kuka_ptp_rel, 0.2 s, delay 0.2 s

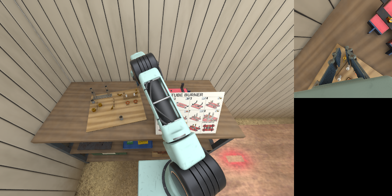R joints -24 62 -16 60 12 46 41, 724 178 88, 25 -2 -97, -49 -87 -11, 18. Torso joints 444. Base. Head -2 48. Camera -2 132 728, 66 -2 -75, -3 -100 0

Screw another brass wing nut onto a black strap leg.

PTP_REL {A1 -0.49, A2 0.39, A3 0.64, A4 -0.61, A5 -1.77, A6 -0.43, A7 -4.02}
